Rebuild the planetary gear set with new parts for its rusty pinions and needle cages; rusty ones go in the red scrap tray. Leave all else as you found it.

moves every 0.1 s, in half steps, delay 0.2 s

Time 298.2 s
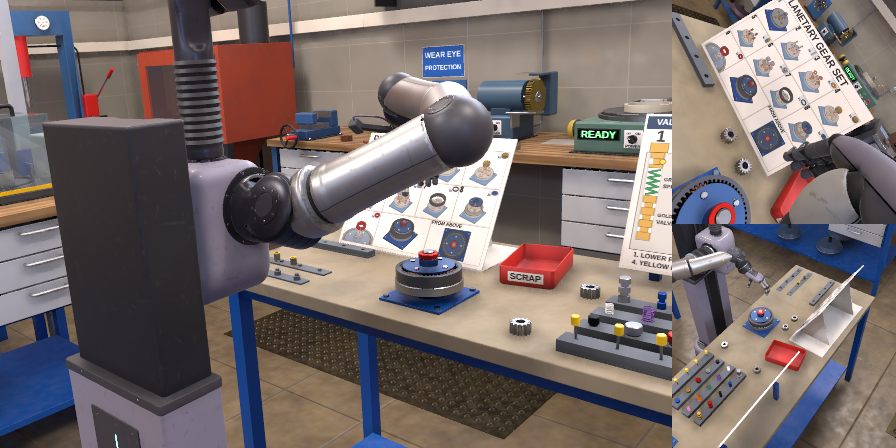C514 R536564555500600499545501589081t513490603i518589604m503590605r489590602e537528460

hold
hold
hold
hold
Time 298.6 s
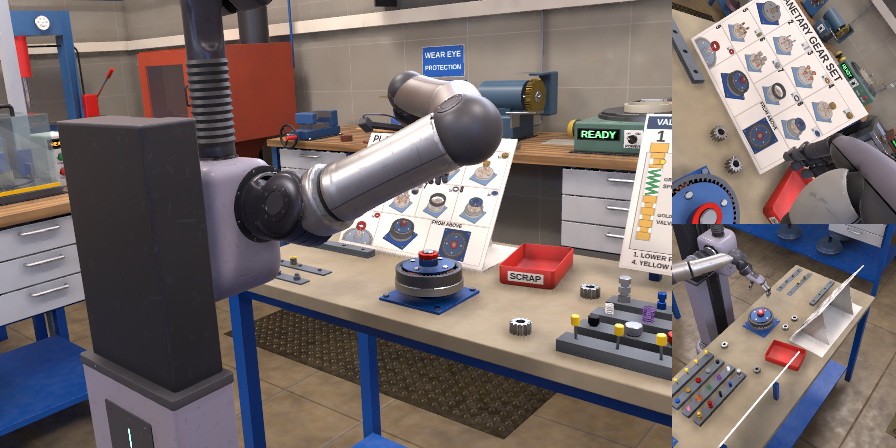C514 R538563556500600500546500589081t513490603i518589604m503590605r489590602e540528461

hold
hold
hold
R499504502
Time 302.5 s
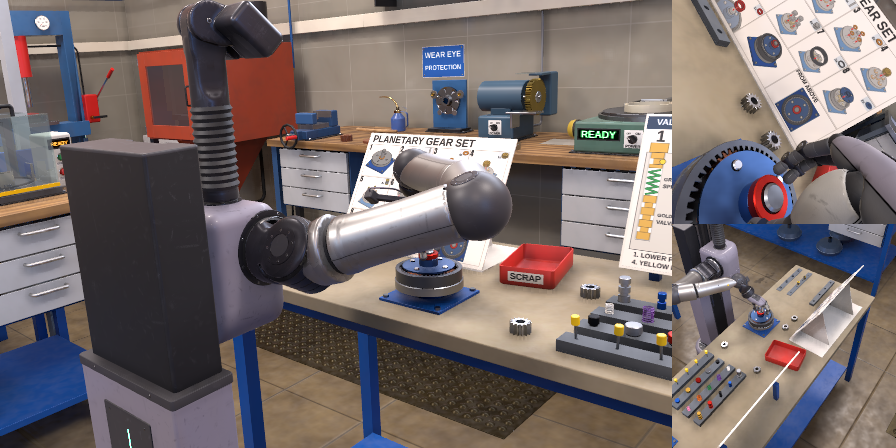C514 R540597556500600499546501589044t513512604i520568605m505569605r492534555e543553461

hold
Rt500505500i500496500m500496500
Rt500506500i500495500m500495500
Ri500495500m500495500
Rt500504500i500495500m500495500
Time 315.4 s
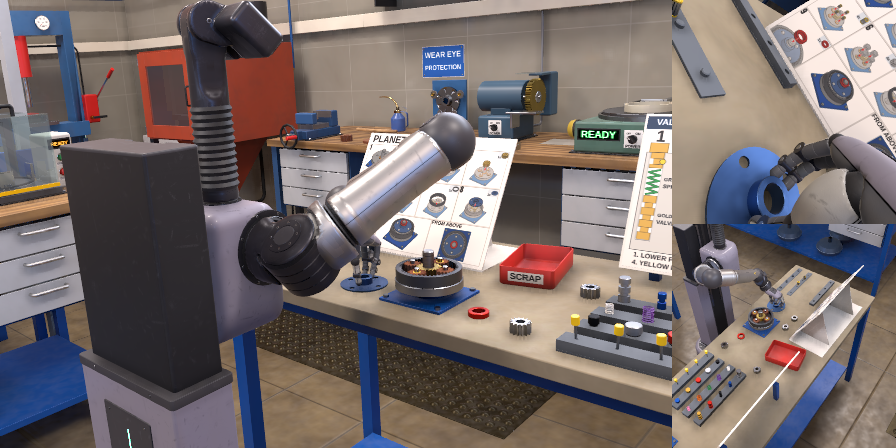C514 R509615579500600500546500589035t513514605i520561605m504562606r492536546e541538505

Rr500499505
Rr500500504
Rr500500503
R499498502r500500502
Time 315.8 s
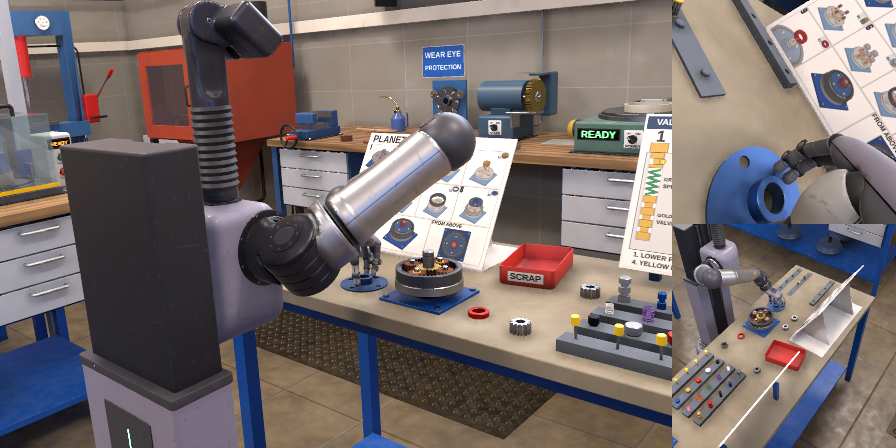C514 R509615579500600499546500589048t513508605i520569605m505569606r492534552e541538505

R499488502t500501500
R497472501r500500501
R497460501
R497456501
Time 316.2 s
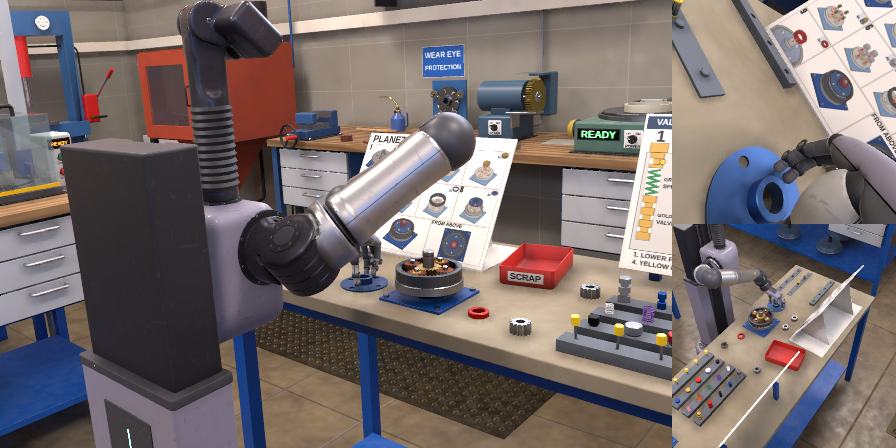C514 R509615579500600499546501589049t513508605i520569605m505570606r492534555e541537505

R498464499
R498478499
hold
R499496502
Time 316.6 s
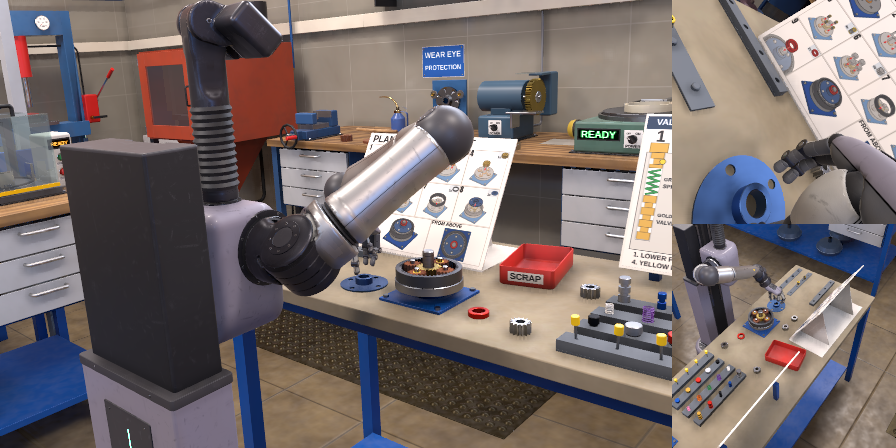C514 R508608579500600500546500589048t513509605i520569605m505570606r492534556e539535502

hold
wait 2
Rt500498500i499503501m500496498
Rt500492500i497510501m499484491
Rt500485500i495515500m499473477
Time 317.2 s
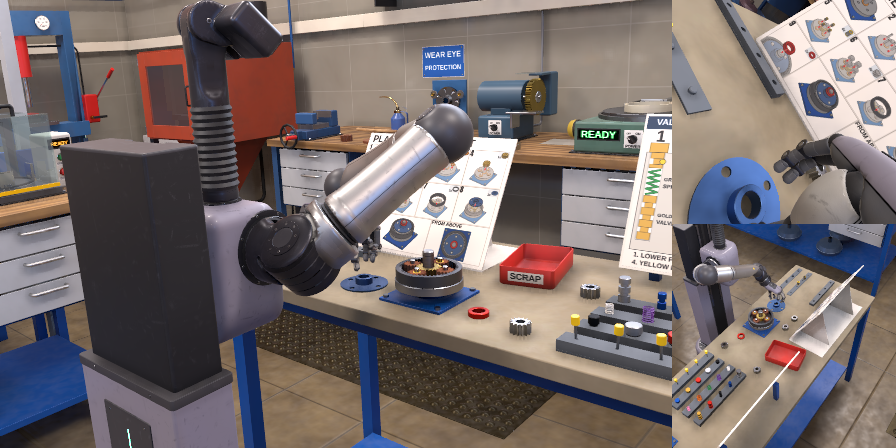C514 R509607579500600500546500589048t513509605i520569605m505570606r492534556e539534501

Rt500484499i495515498m500473467
Rt500488498i495509497m501484468
hold
hold
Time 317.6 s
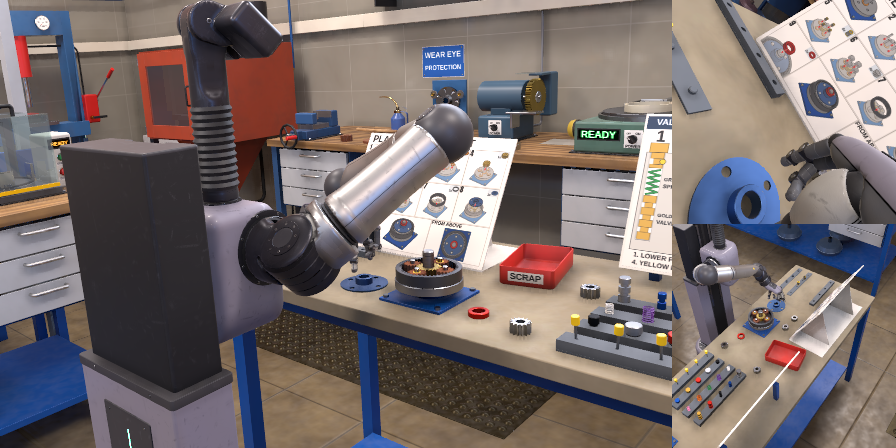C514 R509607579500600499546500589056t513495605i516585605m504542583r492534556e539534501

Rm500500497
R498496499t500504501i500496500
R500480500t500512501i500488500
R502462496t500513501
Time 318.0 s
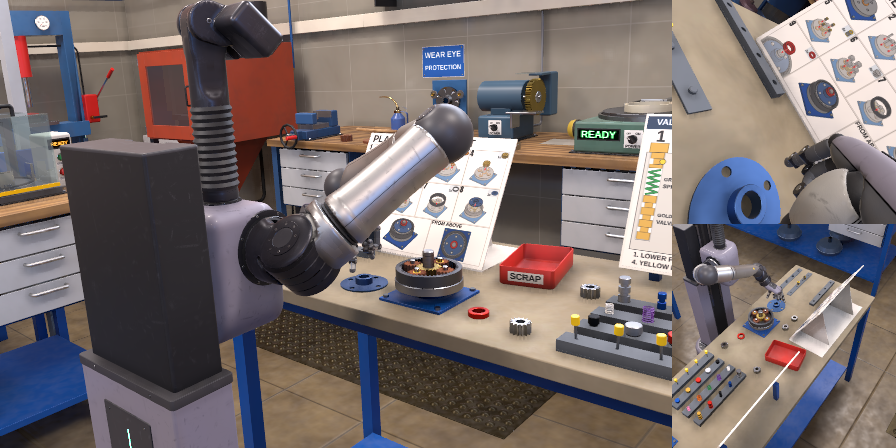C514 R509607579500600499546500589059t513489603i513585605m505537563r492534556e539534501

R512442491498502499500t500513500e500492462
R527428480497504496500t500511500i500492499
R548424465495512493500t500511500i500495500
R565428451493520487500t500505500i500494500
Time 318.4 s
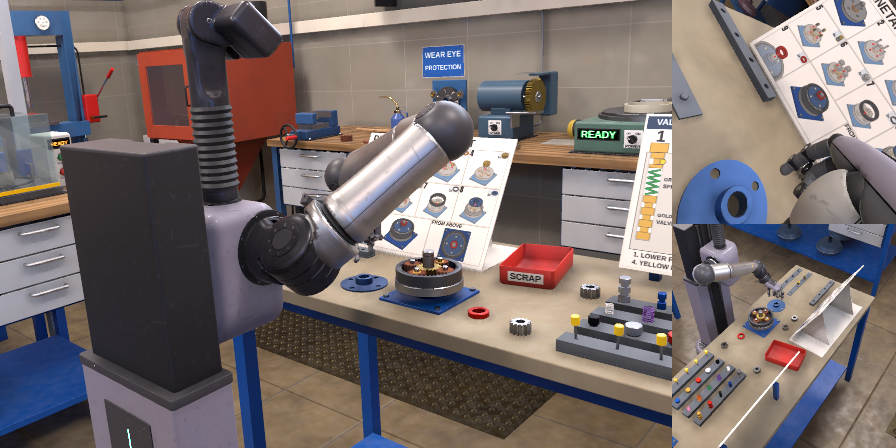C514 R510600578500600499546501589038t513505604i513573605m505537562r492534556e539533498

R581442439491524486500t500503500i500496500
R587462436490524485500t500500499i500497500e505514428
R582498440488524484500t500508499i500491499m500500499r500500499e511522447
R568530450488522484500t500502500i500497500m500499500r500500499
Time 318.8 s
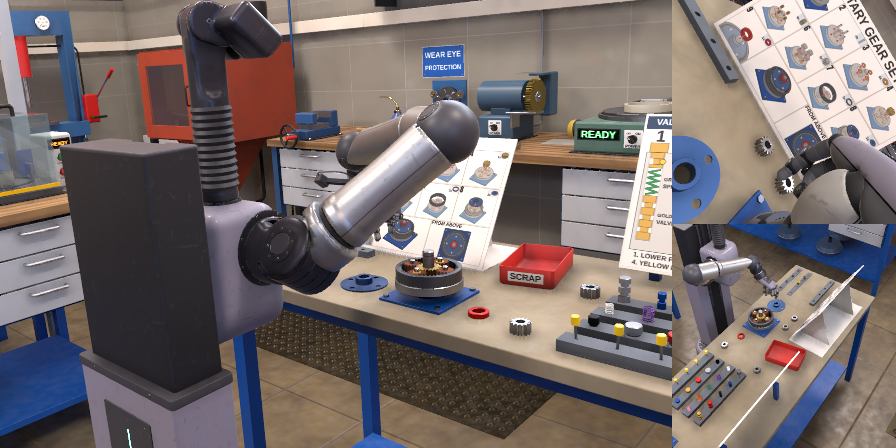C514 R522589570506600495556500583027t513512605i513566605m505537562r492534556e538532486

R541548470491518488500i500502500r500500501
R518548487493514492500m500500501r500500501
R505532496
R500516500t500499500
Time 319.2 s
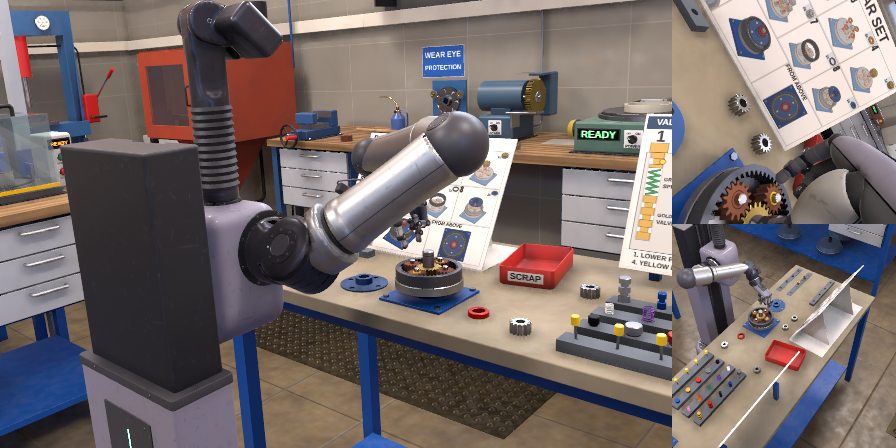C514 R533593562513599488565500576022t513515604i513563605m505536562r492534555e540535479

hold
hold
hold
R497514501
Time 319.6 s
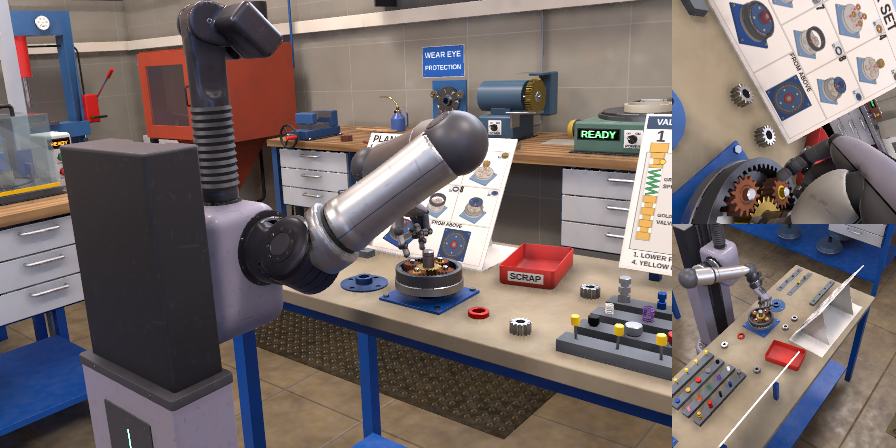C514 R533596561514598487567500574024t512514604i513565605m505536563r492534556e540535481

R496530500
R496542500
R496542503
R496528503
R497514501
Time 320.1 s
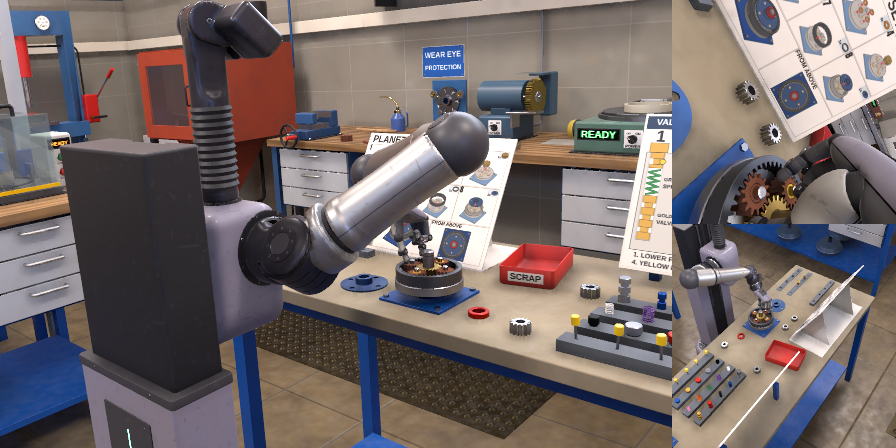C514 R533600561514598487567500574024t512514604i513565605m505536563r492534556e541536483

hold
hold
hold
Rt500504500i500496500
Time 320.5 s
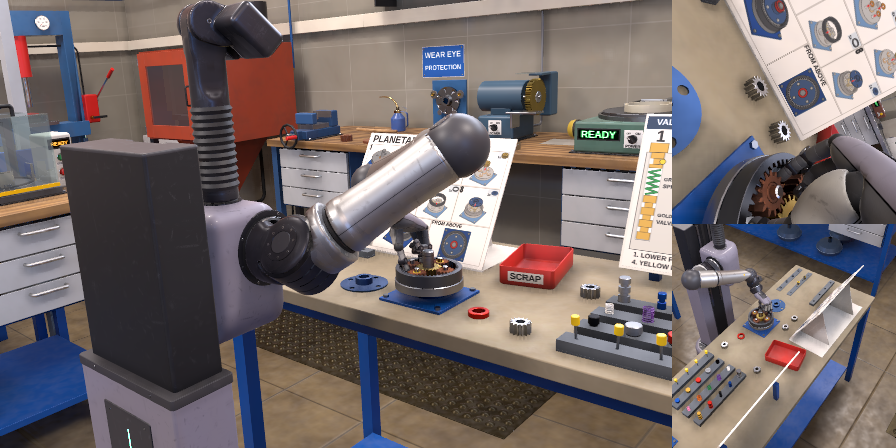C514 R533604561514598487567500574025t512514604i513565605m505536563r492534556e542536484

Rt500505500
Rt500505500i500496500
Rt500504500i500496500
Rt500504500i500496500
Rt500501500i500499500
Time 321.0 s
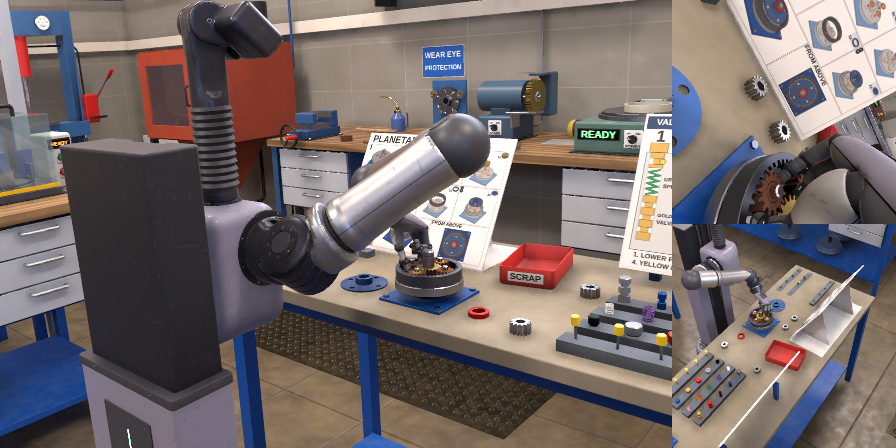C514 R533604561514598487567500574019t513518604i513562605m505536563r492534556e542536484

Rt501505499i501495499m500500498r500500498
Rt501509498i501491498m500500497
R499498502r500500497
R499486502503500504500t501510498i501490498m500500497
R500472500506500506500t500505499i500495499m500500497r500500498
R500458500509500509500r500500498
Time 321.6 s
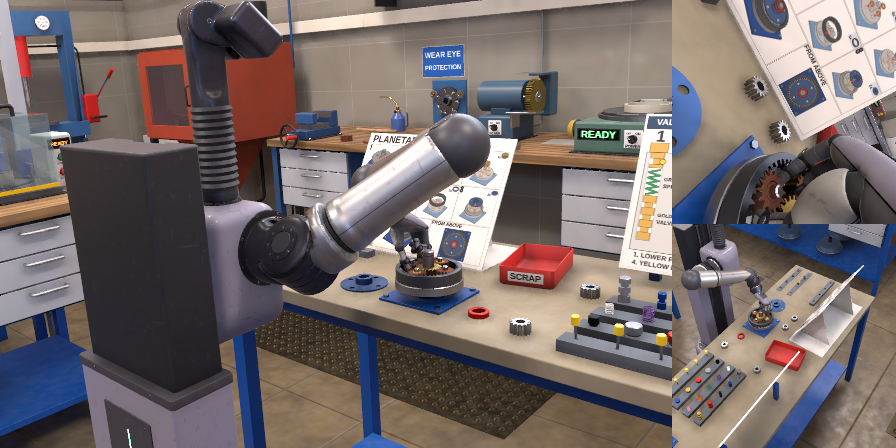C514 R533604561514598487567501574016t513520604i513560605m505537560r492534553e542536484

R500454500509500509500m500500497r500500498
R500450500510500510500t500507499i501494499r500500498e501512464
R504448500510500510500t500508499i501492499m500500497r500500498
R520446501511500513500t500510498i501491498r500501498
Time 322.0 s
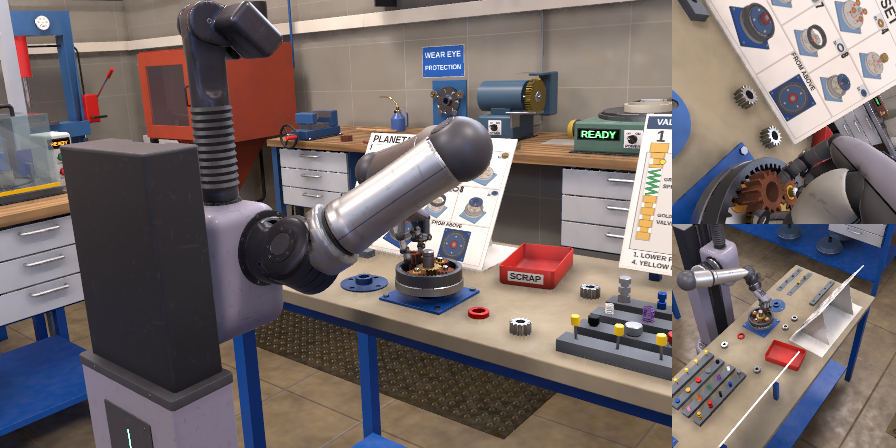C514 R533598561509599491567500574016t513520604i513560605m505537556r492534551e541537479

R539446503511500513500t501511498i501489498m500501498r500501498
R570458508509500509500t501512497i501488497
R597476514t502514496i502487497m500501499r500501499
R617492515r500501499
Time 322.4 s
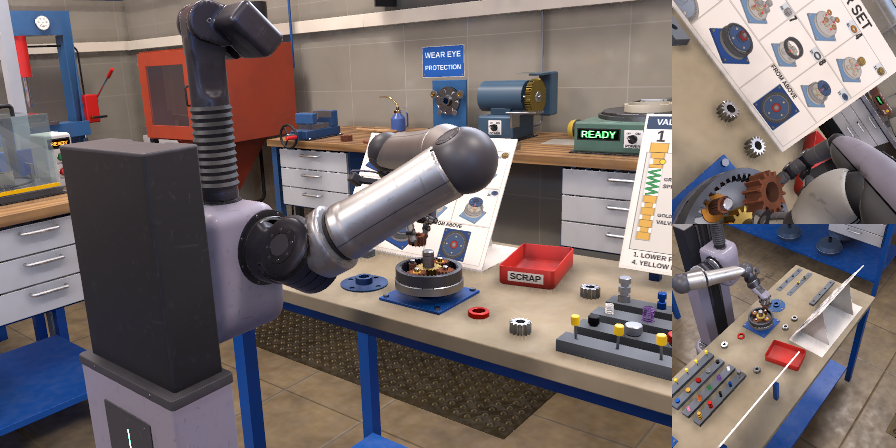C514 R537589562501600498567500574015t512520604i513559605m505537554r492535548e542540473

R625504517t501514496i502486496
R626514515r500501499e517526511
R626522515
R622528522
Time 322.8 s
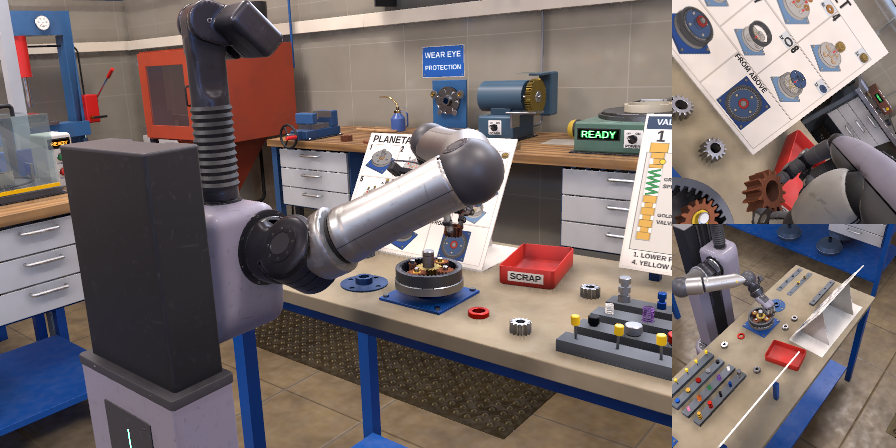C514 R557587565500600499567501574015t513521604i513559605m505538553r492536547e543544471

R618532534
R609534552
R599534569
R589534584e514518610
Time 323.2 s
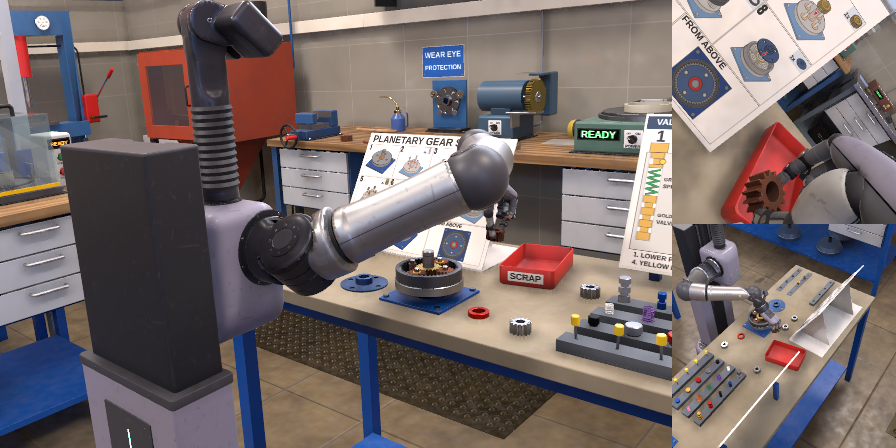C514 R578592569500600499567501574015t513521604i513559605m505538553r492536547e546547477

R580536591e510530617
R564548580
R545562560
R524568536
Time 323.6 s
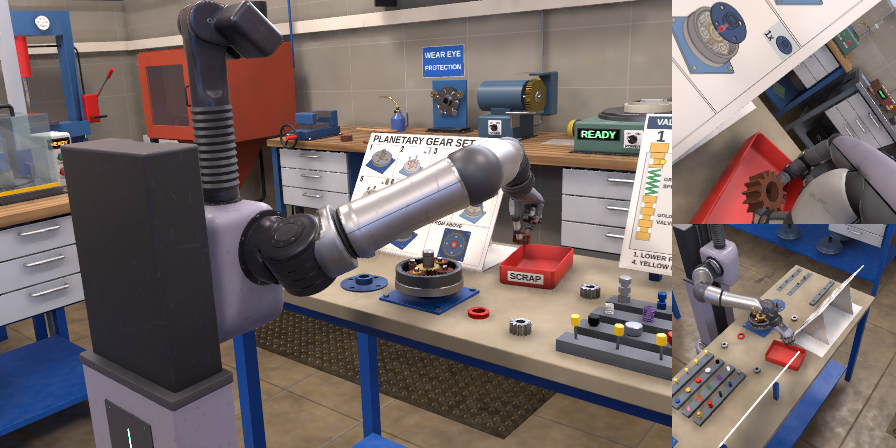C514 R594599582500600499567501574015t512521604i513559605m505538553r492536547e548549494

R509564516
R499550506
R496536503
hold
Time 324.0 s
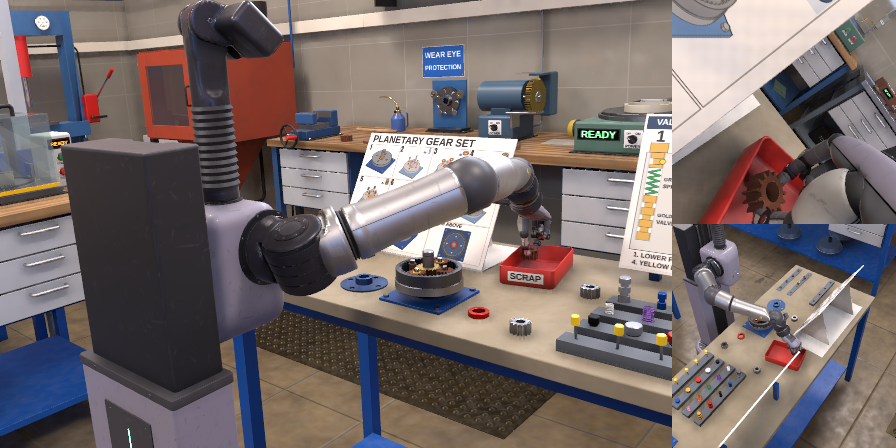C514 R598610588500600499567501574015t513521604i513559605m505538553r492536547e549555505

R496508500
hold
hold
hold
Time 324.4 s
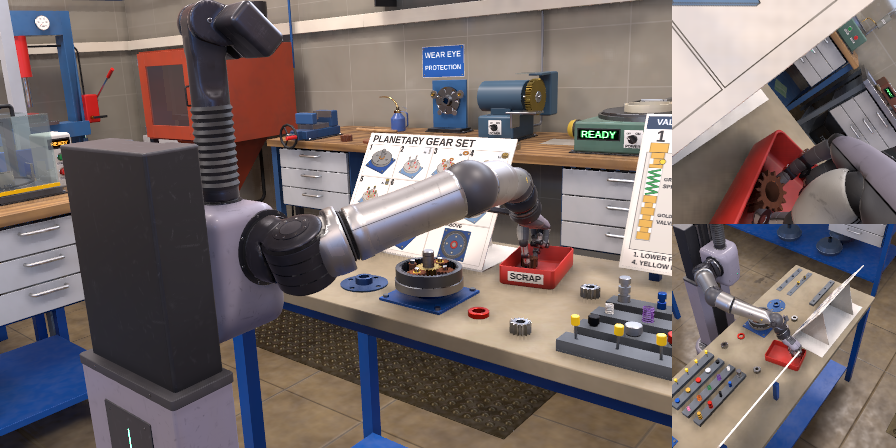C514 R598614589500600499567500574015t512521604i513559605m505538553r492536547e549557505

Rt500507499i501493499
R498498499t500499500i500499500
Rt500498500i500501500
Rt500497500i500502500
Ri500502500
hold
R497496501
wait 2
Rt500498500i500499500m500499503r500499502
R497486501i501500500m500500505r500498505
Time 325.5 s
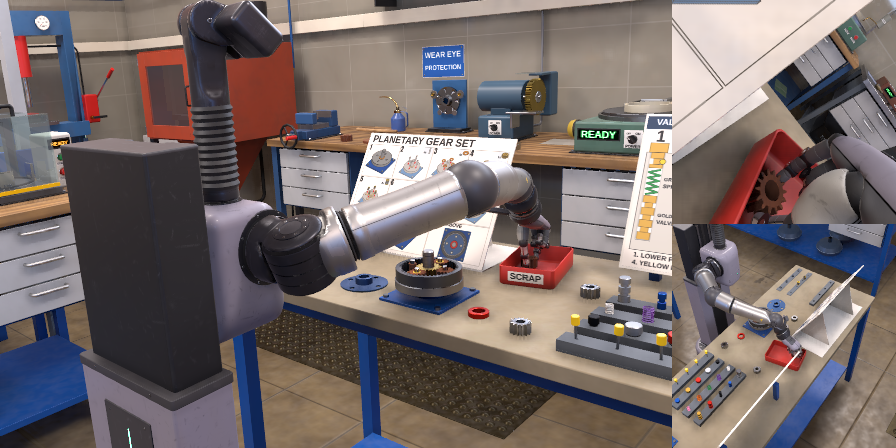C514 R598614589500600499567500574020t512518604i512562605m505538553r492536547e549557505

R497468501i500501500m500500505r500498505
R496448498i500501500m500500505r500499505
R495432497m500499504r500499504e496482491
R485426485m500499503
R470424468498500499500
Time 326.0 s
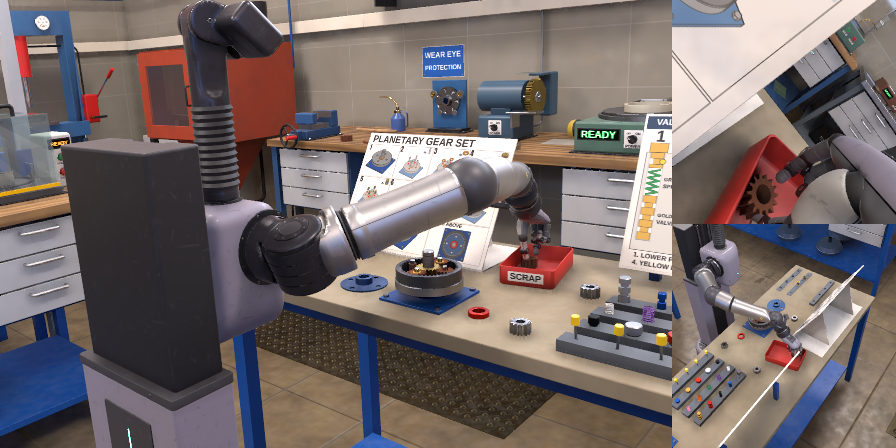C514 R598610589500600499567500574022t512516604i513563605m505537559r492534552e549555505

R448434445497500496500m500500501r500500501
R430448424496500495500
R412460414494500494500e488470391
R398466415492500493500e486480395
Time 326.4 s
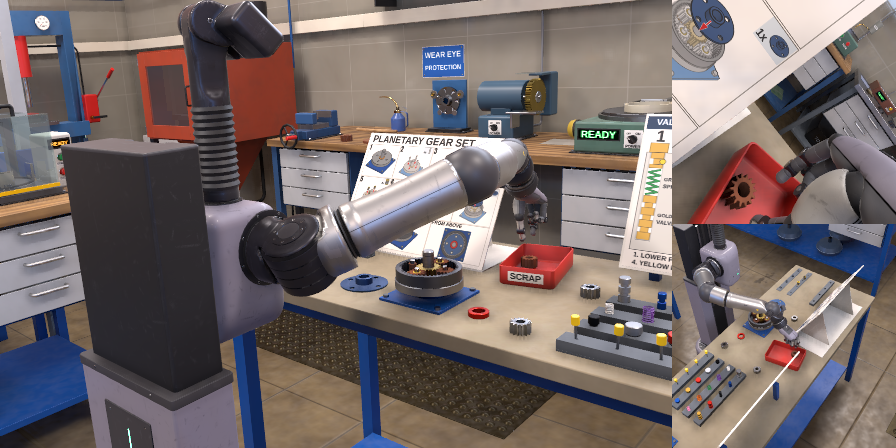C514 R594597584501600499567500574022t512516604i513563605m505536562r492534555e548549498

R385470431492500493500e483486414
R376470452492500493500e481482438
R368474470493500496500e481478463
R364478479493500496500e480470482
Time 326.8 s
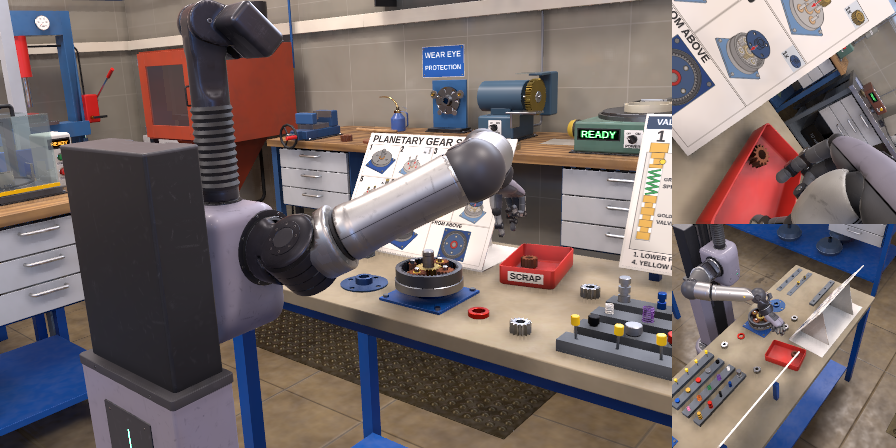C514 R579591570505600496567500574022t512516604i513563605m505536562r492534555e546545480

R361484484492500493500e480466496
R360490486492500493500e477462508
R366504487492500493500e478460520
R377524488492502493500e481460531
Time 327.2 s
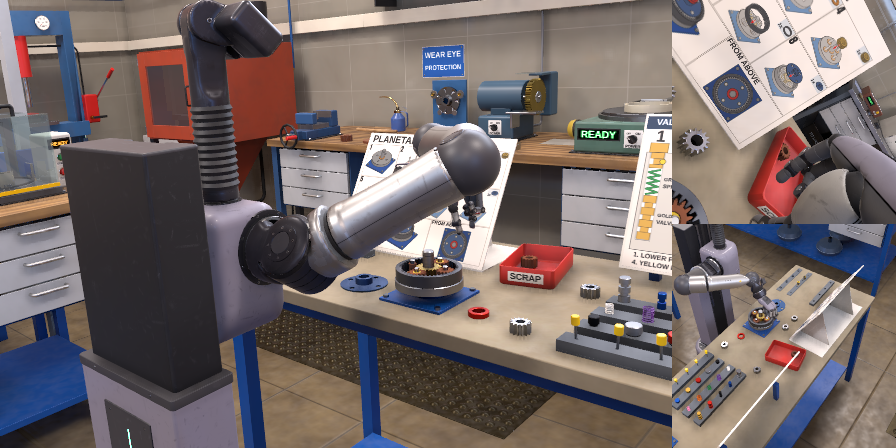C514 R556587565509599492567500574022t512516604i513563605m505536562r492534555e543540475

R405542490492502493500
R441550496
R471542498
R488526501
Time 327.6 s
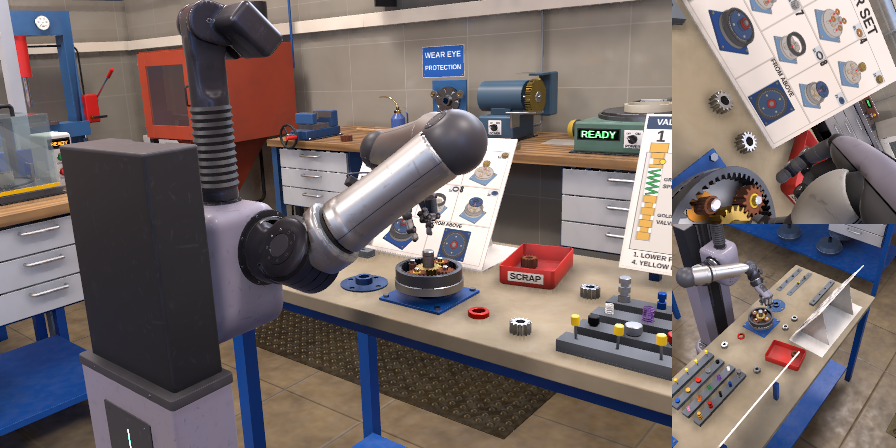C514 R536590563513598488568500574022t512516604i513563605m505536562r492534555e539534480

R496512500
hold
hold
hold
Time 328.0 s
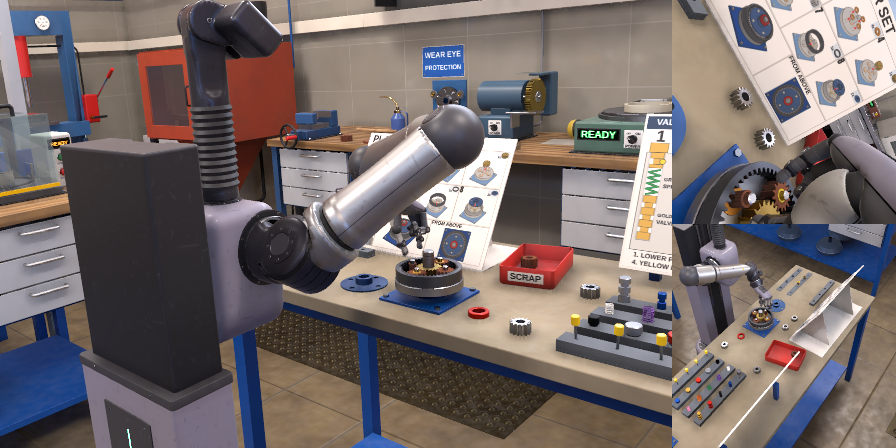C514 R532596562514598487568500573022t512516604i513563605m505536562r492534555e539533483

R499510502t501504500i500496500
R496520503
R496530503t500501500i500498500
R496532503t500504499i500496499
R497532501t500502500i500498500
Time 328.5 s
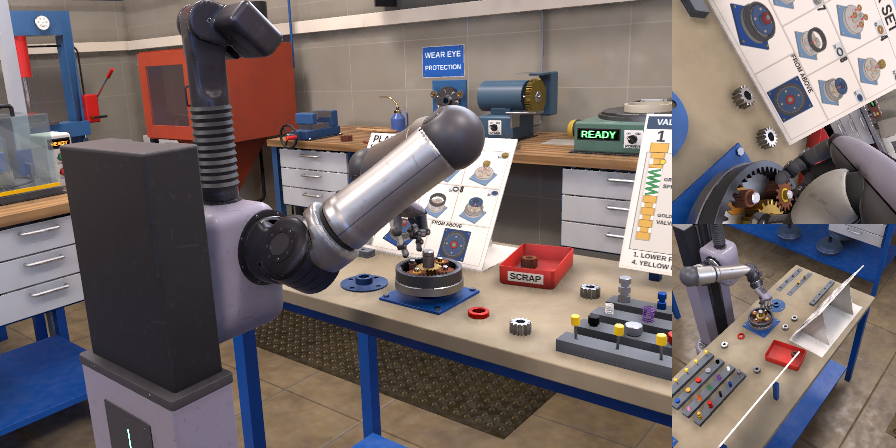C514 R532597562514598487568500573018t513518604i513560605m505536562r492534555e539533483

R498530499t500503500i500497500
R498520499t501508499i501492499m500500498r500500498
R497510501t500502500i500498500m500500501r500501500
Rt500498501i500503501m500500501r500500501
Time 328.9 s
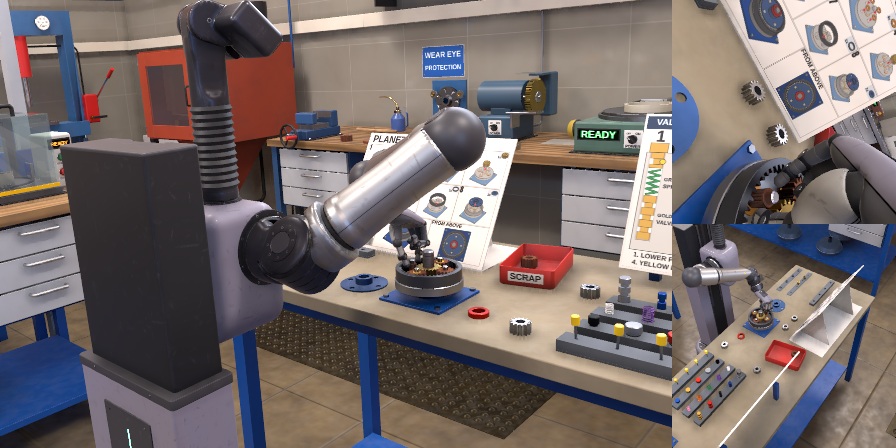C514 R532603562514598487568500573014t513521604i513558605m505536562r492534555e540534485

Rt499495501i499505501r500500501
hold
hold
Rt500506500i500494500
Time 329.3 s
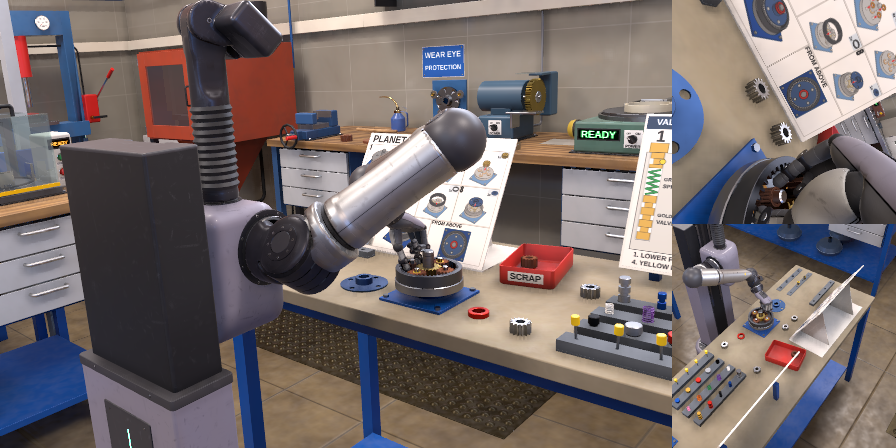C514 R532604562514598487568500573013t513522605i513558606m505536562r492534556e541535486

hold
Rt500506500i500494500
Rt500505500i501494500
Rt500505500i501494500
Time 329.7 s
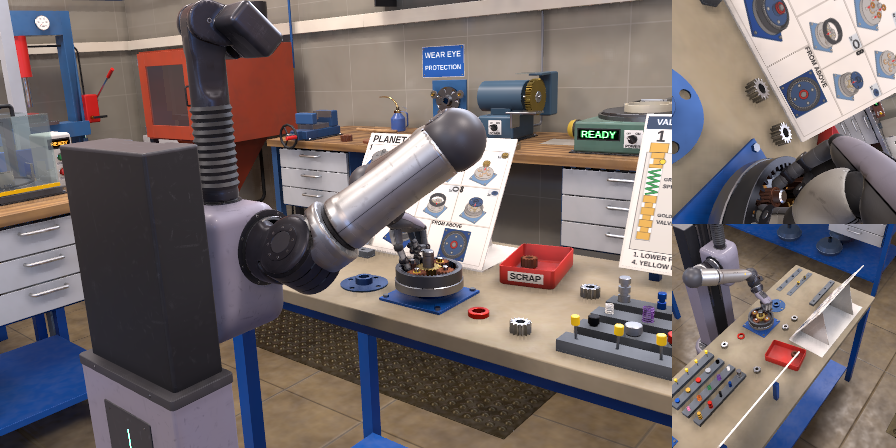C514 R532604562514598487568500573007t513525605i513553606m505536562r492534555e541534486

Rt500503499i500496499
Rt501507497i501493497m500500498r500500498
Rt501509496i502491496m500500497
R500492500t501509497r500500497
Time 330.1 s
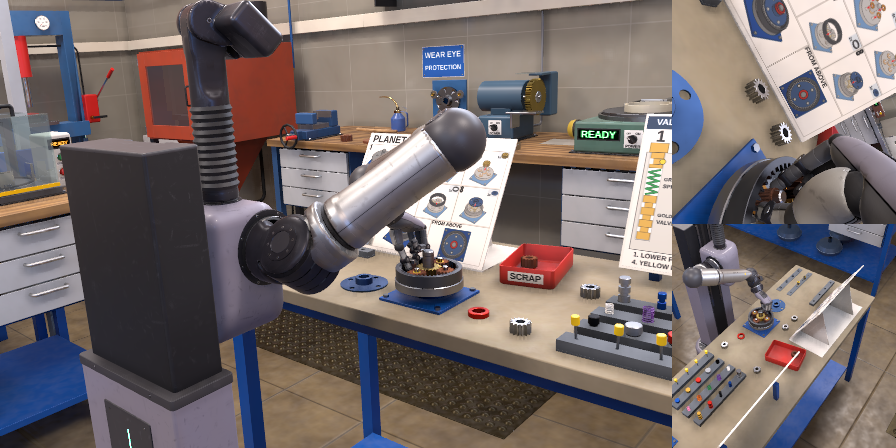C514 R532604562514598487568500573005t513527605i513551606m505536562r492534555e541534486

R500478500503498504500t500509497i501491497m500500497
R500464500507500508500t500506499i500493499m500500497r500500498
R500456500510500510500t500505499i500495499r500500498e502512462
R500452500510500510500m500500498r500501498e503514461
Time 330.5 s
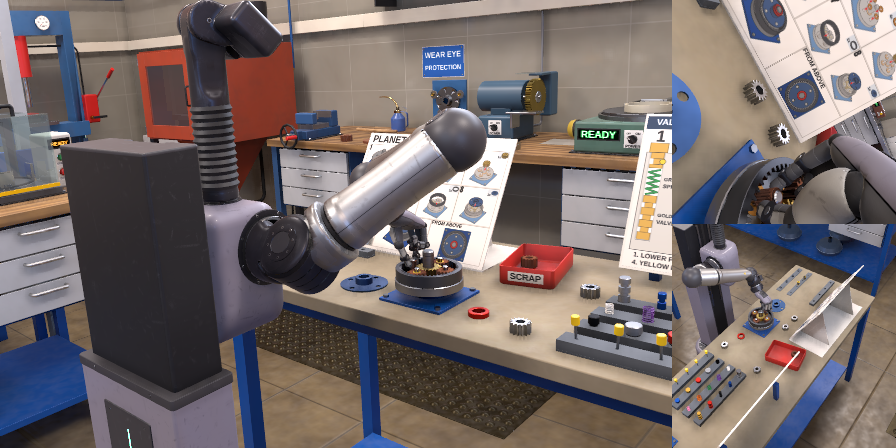C514 R532602562513598488567500574004t513528604i513550605m505537559r492534552e540534485

R501452498510500510500
R511448501509500512500
R526444503511500513500
R554450506509500512500
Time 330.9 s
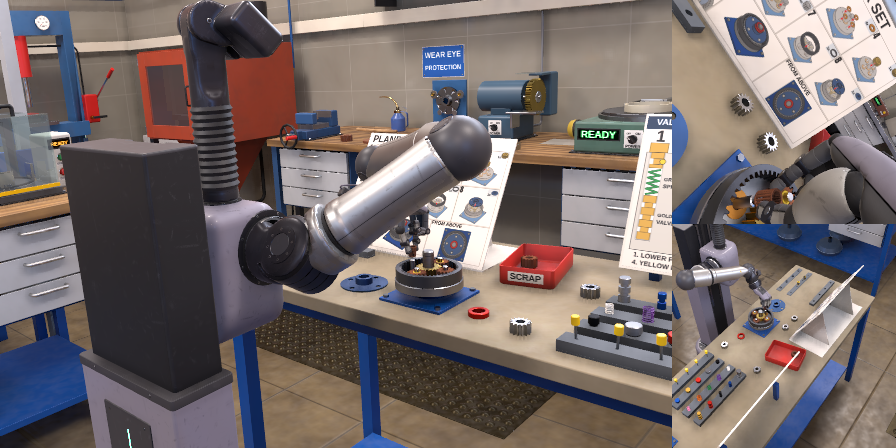C514 R533595562506600494568500574004t513527604i513551606m505537556r492535550e541536478

R584466509507500508500
R607484512
R620500513
R625512513
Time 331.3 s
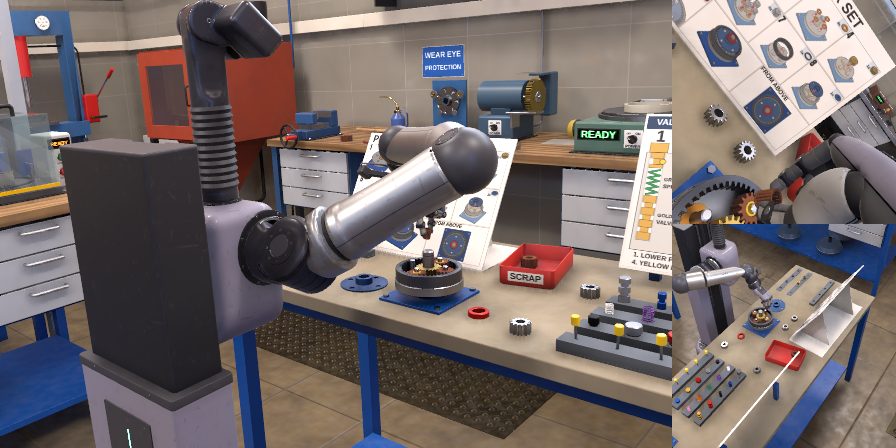C514 R542587563500600499567501574004t513527604i513551606m505537556r492535550e541540472

R625522513t501507498i501493498e518528512
R622532518t501508498i501492497m500500499r500500499
R618540525t501509498i501491497
R611544539m500500498r500501498
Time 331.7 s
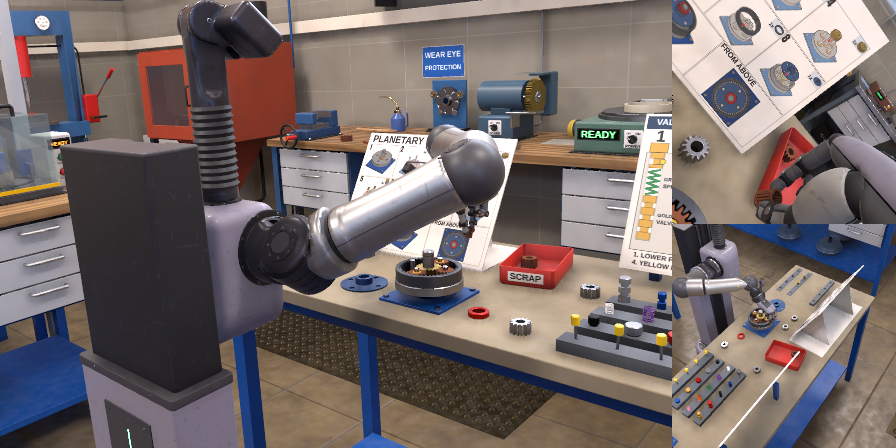C514 R564589566499600499567501574004t513527604i513551606m505537556r492535550e544544473

R602546555t501510497
R586554560m500501498r500501498
R563566552e516528568
R539572537
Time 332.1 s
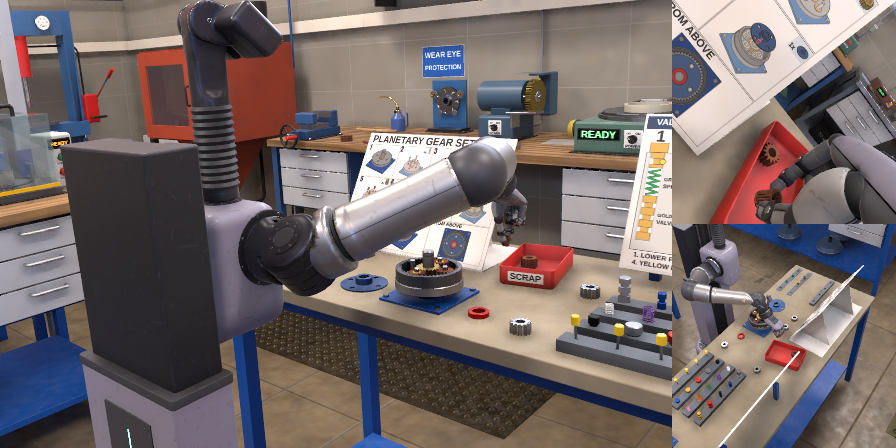C514 R583597573499600499567502574004t513528605i513550605m506537554r492536548e547547482

R516570520
R504560509
R499544502t501506498i501493498
R497528501t501504499i501495499m500499501r500499502
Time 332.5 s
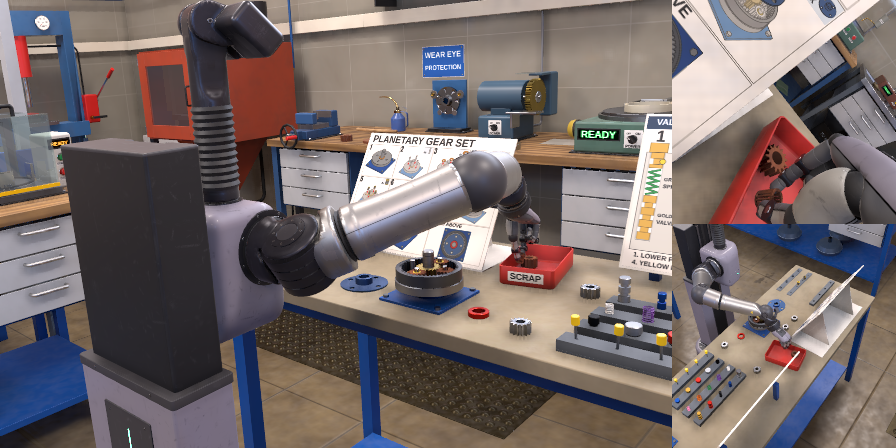C514 R590609579499600499568501574004t513528604i513550605m506538553r492536547e549551492

R497514501501500498500m500499502
Rm500499503r500499503
Rt500505499
R498500499
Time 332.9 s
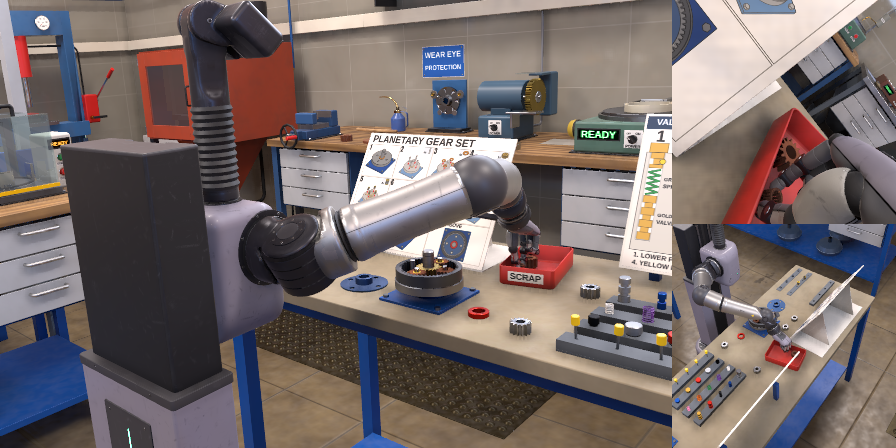C514 R590614579500600499567501574004t513527604i513551606m506537555r492535549e550553493

hold
Rt500504499i500496499
Rt500501500i500499500
R497498501t500499500i500501500
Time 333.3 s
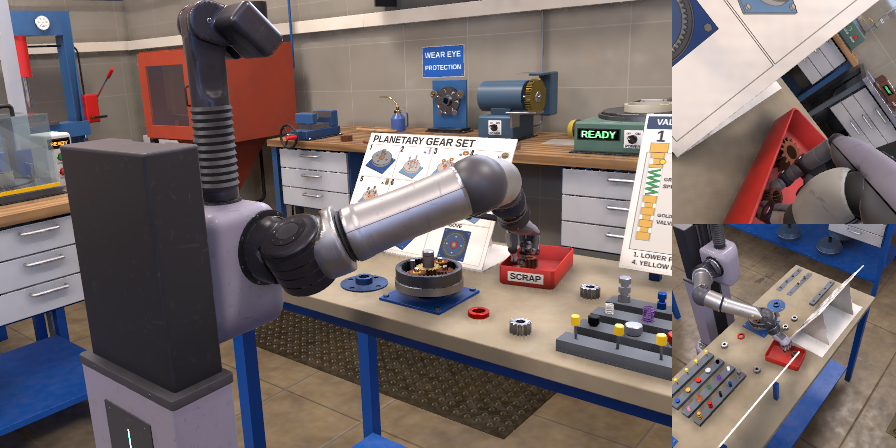C514 R590614579500600500568500574004t513527605i513551606m506537557r492535550e550553492

Rt500498500i500502500
Rt500496500i500503500
Rt500495500i500504500
Rt500494500i500507500m500500502r500499502
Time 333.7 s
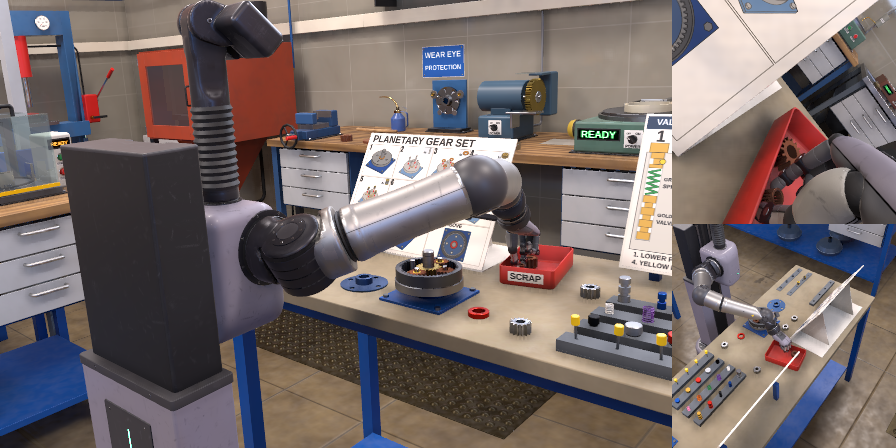C514 R590614579500600499568500574007t513525605i513552606m506537557r492535550e550553492

Rt500496500m500499503r500499504
Rm500499503
Rm500500504r500500503
hold
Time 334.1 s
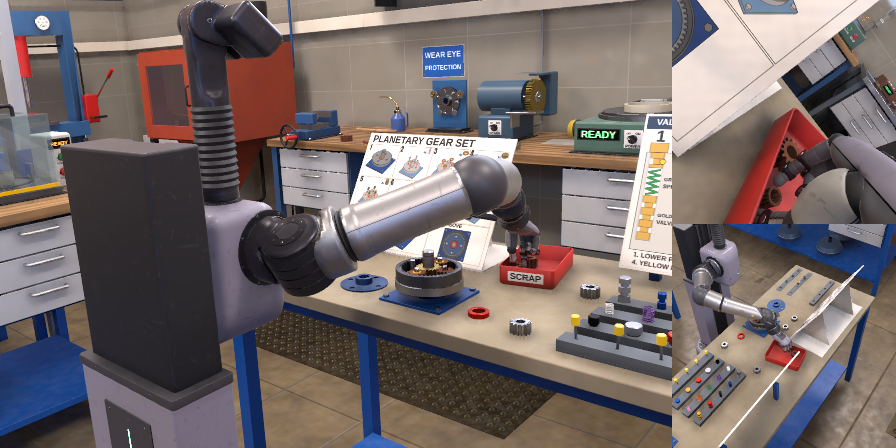C514 R590614579500600499568500574016t513520605i513559606m506536559r492534553e550553492

hold
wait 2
R498494499
R498478499
R498458499
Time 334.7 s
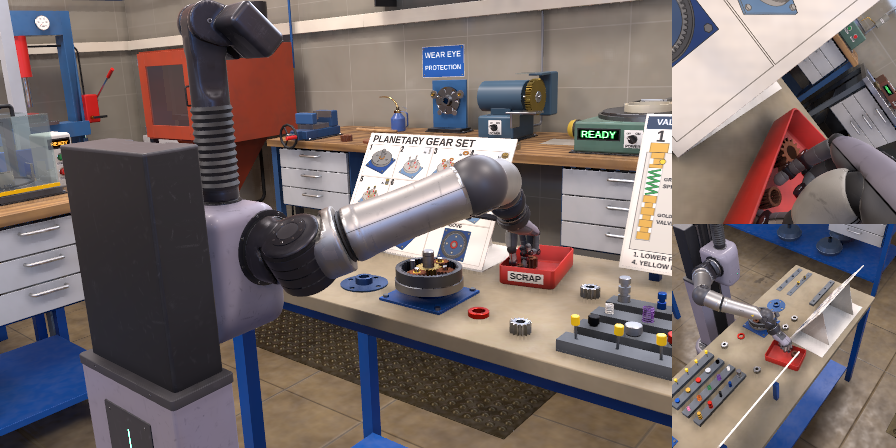C514 R590614579500600499568500574017t513519605i513560606m506536562r492534555e550553492

R496438498
R491426495
R475422482500496500500e491480466
R455424465500494500500e491484445
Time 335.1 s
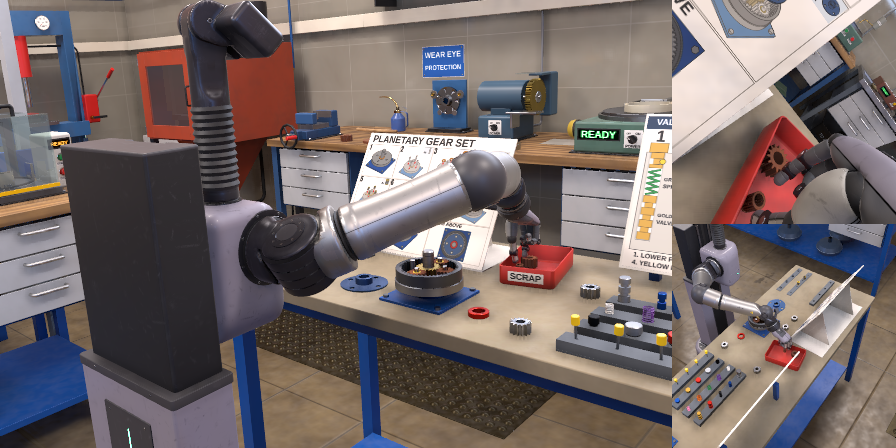C514 R590607579500600500567500574017t513519605i513560606m506536562r492534555e549551492

R431434442500490500500e488490416
R413446426500488500500e485500401
R400456416500488500500e483514393
R394462418499486502500
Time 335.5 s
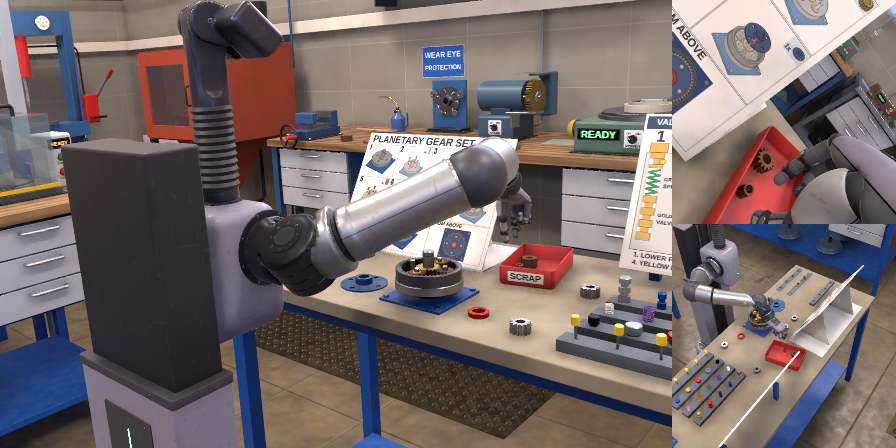C514 R582595572500600500565500576017t513519605i513560606m506536562r492534555e548547483

R390466443499486502500
R388472476497486501500
R386482518497486501500
R382492550497486501500
